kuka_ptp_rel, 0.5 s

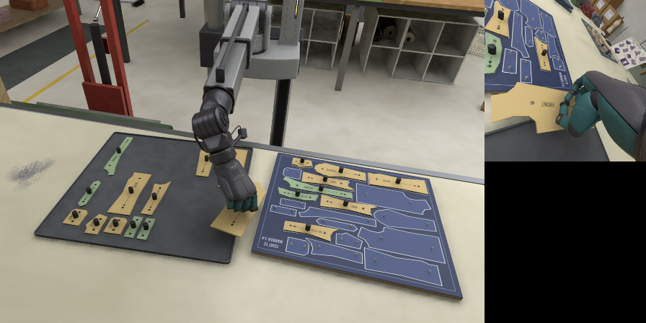R joints 0 87 257 29 -62 -53, 852 93 54, 0 -1 -100, 70 71 -1, 0, tips 18 35 104, 19 59 104, 7 32 74, -8 29 67, -17 30 59. Torso joints 599. Base. Camera 1451 154 685, -78 -8 -62, -14 99 4

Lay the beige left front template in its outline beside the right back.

PTP_REL {A1 -12.78, A2 -0.11, A3 -50.1, A4 -22.95, A5 10.59, A6 42.92}
